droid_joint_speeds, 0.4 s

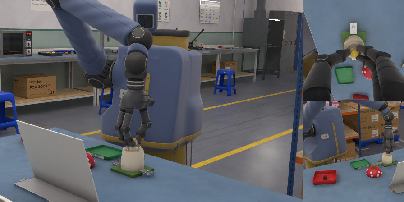R joints 131 -3 -113 99 -57 36 -142, 630 233 914, 1 0 -100, 92 -39 0, 14, tips 0 -19 175, 15 17 177, -15 18 177. Torso joints 457. Camera 1955 882 1309, -90 -40 -17, -41 91 3

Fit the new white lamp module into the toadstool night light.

[0.01, 0.00, 0.01, 0.00, 0.00, 0.00, 0.00, 0.89, 0.000, -0.074, 0.034, 0.000, 0.060, 0.023, 0.000, 0.060, 0.025, 0.002]
